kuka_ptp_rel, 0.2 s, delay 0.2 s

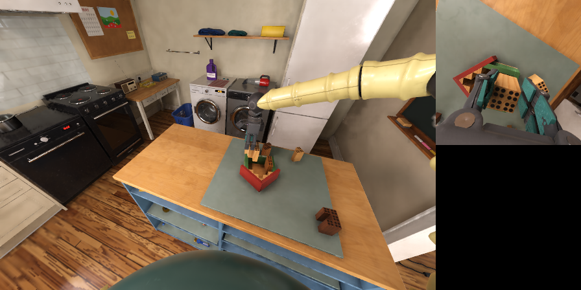R joints 122 17 51 95 121 62 -37, 758 14 200, 0 1 -100, 99 12 0, 50. Torso joints 701. Base. Camera 133 22 698, 74 20 -65, 26 -97 0

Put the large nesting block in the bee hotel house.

PTP_REL {A1 0.16, A2 1.26, A3 -0.55, A4 0.87, A5 -0.62, A6 -0.26, A7 -0.39}
GRIP(40.4)
